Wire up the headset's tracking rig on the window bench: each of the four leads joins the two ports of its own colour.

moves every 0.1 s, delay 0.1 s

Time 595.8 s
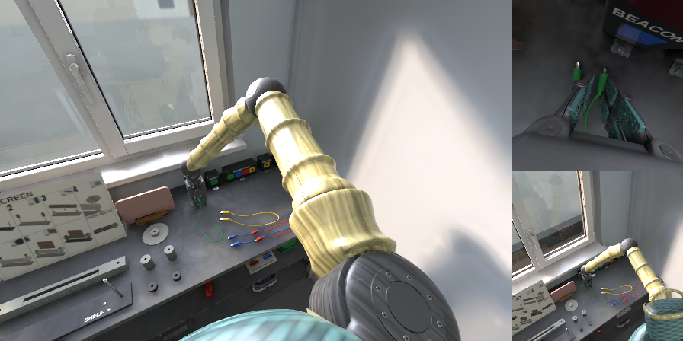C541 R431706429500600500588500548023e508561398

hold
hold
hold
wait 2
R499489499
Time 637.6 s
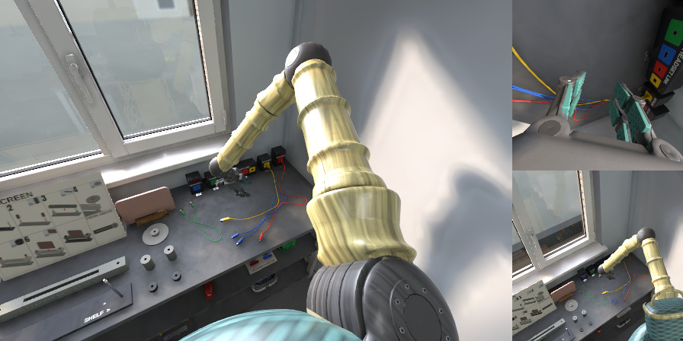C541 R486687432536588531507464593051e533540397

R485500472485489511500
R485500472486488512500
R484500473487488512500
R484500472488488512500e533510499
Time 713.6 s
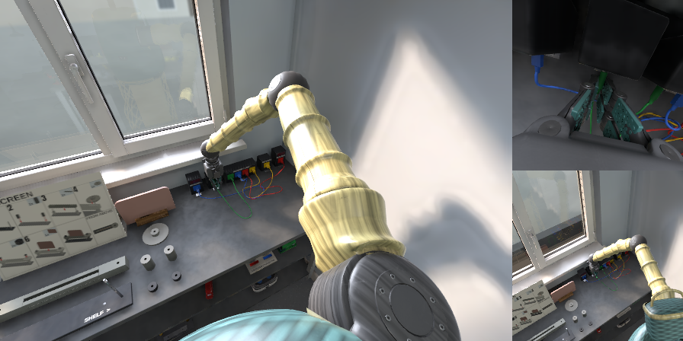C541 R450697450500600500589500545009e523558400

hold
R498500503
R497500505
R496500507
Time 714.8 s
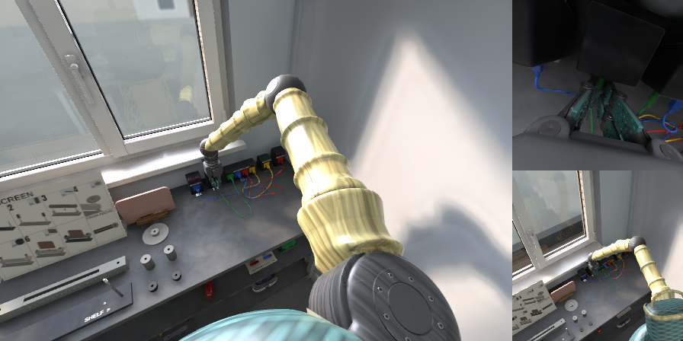C541 R449697452501600499589500545009e521560401

R501500499
R501500498
hold
hold
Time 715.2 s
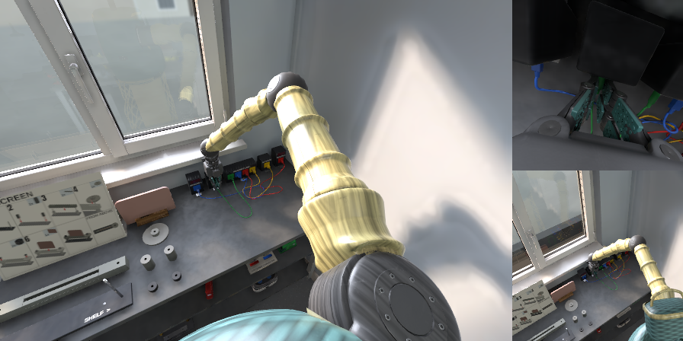C541 R449697451500600500589500545009e522558400

R500499498500500500510
R500498499
R500494500
R499489500500500500506
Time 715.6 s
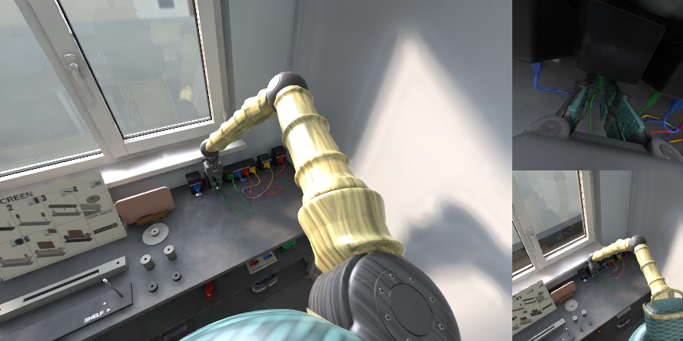C541 R450697451500600501589500545019e522558400

R499481499
R499473500e508484498
R500463500e513479497
R500455499500500500525e515475496
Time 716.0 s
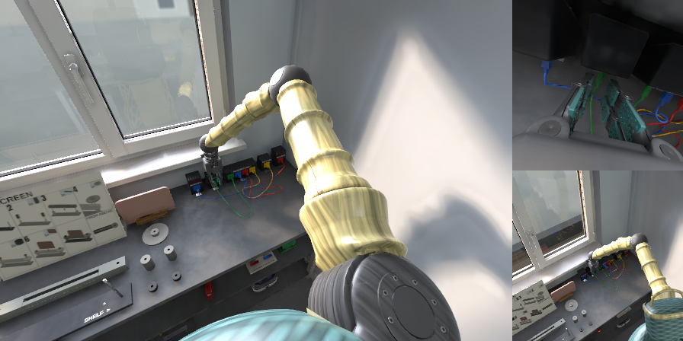C541 R449687451500600501589500545025e526551399

R501451498e517471494
R502451496500500499540e516471493
R502451494500500499540e516473493
R503453493499500499540
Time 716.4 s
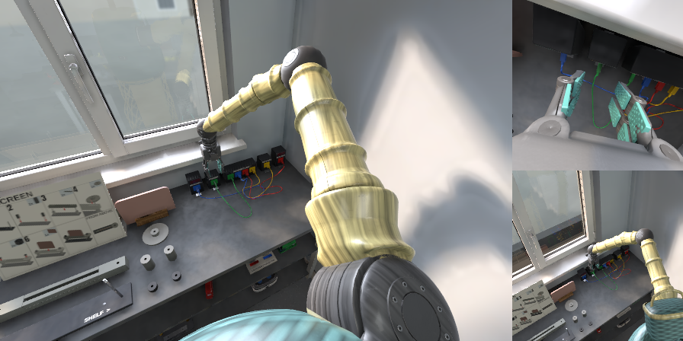C541 R450666450499600501589500545074e534538396

R503461494499500500526
R502472496
R501486497
hold
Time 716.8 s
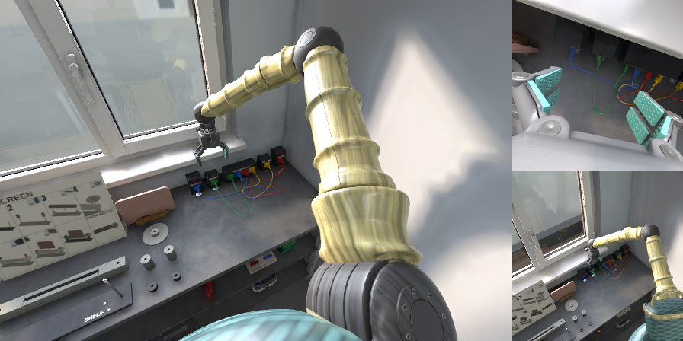C541 R451652448499600501589501545112e538531394

hold
hold
hold
hold
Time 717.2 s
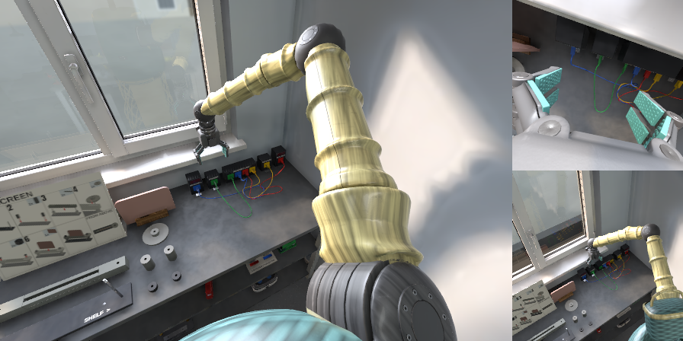C541 R451651448499600500589500545112e538531393

hold
hold
hold
hold
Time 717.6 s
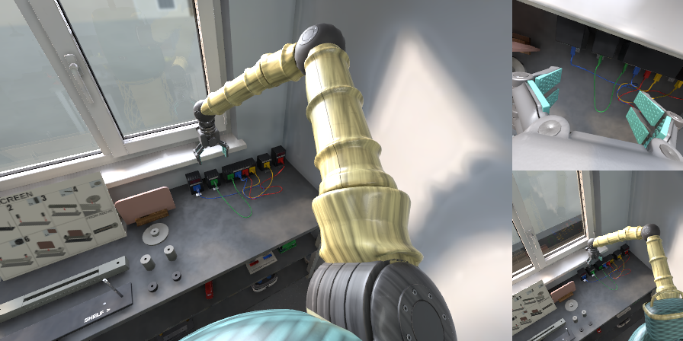C541 R451651448499600500589500545112e538531393

hold
hold
hold
hold
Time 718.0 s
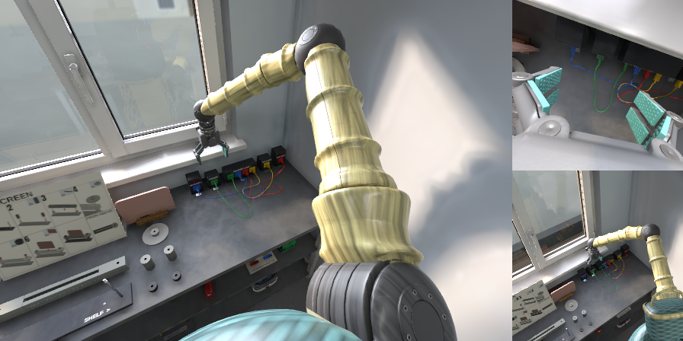C541 R451651448499600500589500545112e538531393

done
